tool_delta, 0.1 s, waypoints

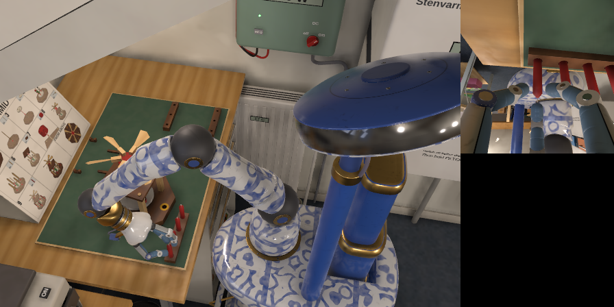R -172 1176 654, 66 75 -4, 42 -33 84, 26, tips 0 -21 147, 18 11 146, -18 10 146. Base. Camera 2062, 0 77 64, 100 0 0

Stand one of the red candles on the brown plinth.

R502498503501501500494t500505500i496498501m503498501 B500500500
